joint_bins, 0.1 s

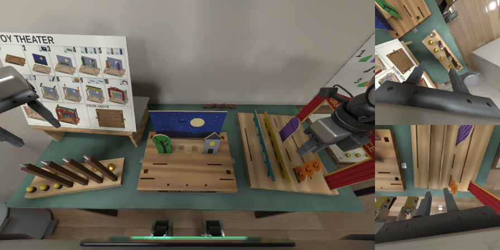R joints 106 89 -112 132 -93 86 30, 297 -335 187, 0 0 -100, 23 -97 0, 30. L joints 144 87 -127 132 -77 101 -89, 289 330 286, 0 0 -100, -71 70 0, 60. Torso joints 425. Base. Head 0 52. Camera 115 0 531, 61 0 -79, 0 -100 0

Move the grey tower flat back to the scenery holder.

132 110 126 129 133 125 122 70 128 128 128 128 128 128 128 138 128 128 128 128 128 128
